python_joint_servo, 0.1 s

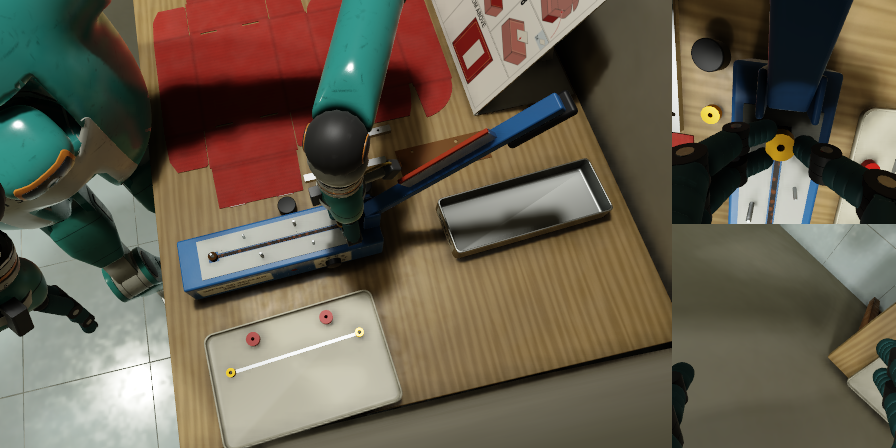R joints 121 41 -83 110 101 -107 -18, 392 -91 285, 20 -43 -88, -27 84 -48, 126, tips 0 -75 146, 12 74 147, -12 74 147. L joints 59 79 -52 115 -95 85 32, 407 316 98, 1 0 -100, 95 -30 1, 11, tips 0 15 145, 12 -13 146, -12 -15 146. Torso joints 474. Base. Camera 643 172 829, -30 17 -94, 58 81 -5
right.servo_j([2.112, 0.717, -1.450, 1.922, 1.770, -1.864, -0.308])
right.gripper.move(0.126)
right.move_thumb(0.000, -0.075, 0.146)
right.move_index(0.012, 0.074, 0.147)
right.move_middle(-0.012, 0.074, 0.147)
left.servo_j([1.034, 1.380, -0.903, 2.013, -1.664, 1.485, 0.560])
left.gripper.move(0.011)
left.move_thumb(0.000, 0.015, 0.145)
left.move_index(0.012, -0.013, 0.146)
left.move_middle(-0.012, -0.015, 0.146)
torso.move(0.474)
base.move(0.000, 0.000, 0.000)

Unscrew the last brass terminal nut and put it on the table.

right.servo_j([2.112, 0.717, -1.450, 1.923, 1.770, -1.864, -0.307])
left.servo_j([1.014, 1.381, -0.881, 2.019, -1.673, 1.487, 1.012])
left.gripper.move(0.000)
left.move_thumb(0.000, 0.006, 0.141)
left.move_index(0.012, -0.006, 0.143)
left.move_middle(-0.012, -0.008, 0.143)
